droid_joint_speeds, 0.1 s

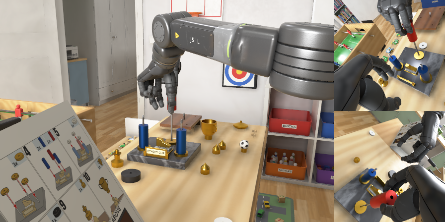R joints 107 61 -89 75 124 -82 -65, 536 -340 942, 3 -1 -100, 18 98 0, 21, tips 15 27 124, 24 62 125, 6 63 125, -10 43 56, -22 42 51. L joints 103 -1 -83 58 98 -61 0, 568 -163 940, -12 -7 -99, -49 87 0, 44, tips 15 -17 124, 24 -77 125, 6 -76 126, -10 -40 66, -22 -39 59. Torso joints 191. Base. Camera 596 604 1125, -4 -97 -25, -100 5 0

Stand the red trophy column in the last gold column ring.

[-0.02, 0.02, -0.01, 0.05, -0.04, 0.05, -0.01, 0.95, 0.000, 0.000, 0.000, 0.000, 0.000, 0.000, 0.000, 0.000, 0.000, 0.000, 0.000, 0.000, 0.000, 0.000, 0.000, 0.00, 0.00, 0.00, 0.00, 0.00, 0.00, 0.00, 0.53, 0.000, 0.000, 0.000, 0.000, 0.000, 0.000, 0.000, 0.000, 0.000, 0.000, 0.000, 0.000, 0.000, 0.000, 0.000, 0.000, 0.000, 0.000, 0.00]
